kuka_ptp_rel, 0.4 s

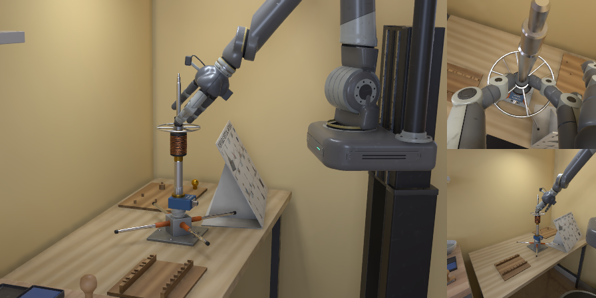R joints -17 -5 -32 144 81 4 -2, 524 -95 357, 64 -6 -76, -9 -100 1, 17, tips 0 -20 175, 30 101 174, 0 19 178, -30 99 175. Torso joints 788. Base. Camera 543 1617 656, -8 -97 -22, -100 8 2

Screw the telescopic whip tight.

PTP_REL {A1 8.02, A2 0.44, A3 11.59, A4 0.07, A5 8.43, A6 -6.35, A7 2.99}
GRIP(1.5)
SET_thumb({thumb_x 0.0, thumb_y 4.6, thumb_z -2.6})
SET_index({index_x 0.0, index_y -4.3, index_z 1.6})
SET_middle({middle_x 0.0, middle_y -5.8, middle_z -5.0})
SET_ring({ring_x 0.0, ring_y -1.0, ring_z -0.1})
